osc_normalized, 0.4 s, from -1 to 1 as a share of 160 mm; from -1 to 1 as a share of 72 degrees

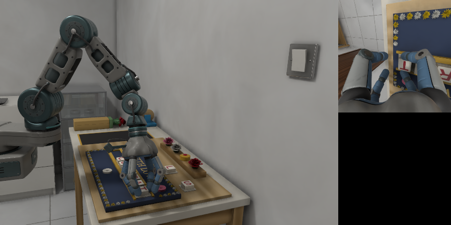R 496 -303 60, 1 -38 -92, 68 68 -27, 53, tips 0 -36 158, 35 0 158, 0 36 158, -35 0 157. Camera 271 -1071 484, 35 91 -22, 93 -36 3

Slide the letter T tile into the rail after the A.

[-0.004, 0.178, 0.000, 0.002, 0.001, -0.001, 0.31, 0.000, -0.026, 0.005, 0.031, 0.000, -0.009, 0.000, 0.028, -0.005, -0.025, 0.000, 0.005]
